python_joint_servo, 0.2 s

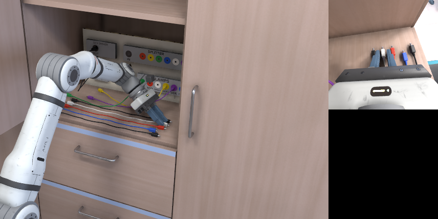R joints 3 30 84 -51 75 109, 635 -194 16, -5 -75 -66, -100 7 0, 20. Torso joints 316. Base. Camera -530 -619 655, 85 31 -43, 36 -93 5
arm.servo_j([0.046, 0.528, 1.469, -0.884, 1.310, 1.911])
arm.gripper.move(0.020)
torso.move(0.316)
base.move(0.000, 0.000, 0.000)

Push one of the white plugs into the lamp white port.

arm.servo_j([0.046, 0.527, 1.467, -0.884, 1.312, 1.910])
arm.gripper.move(0.000)
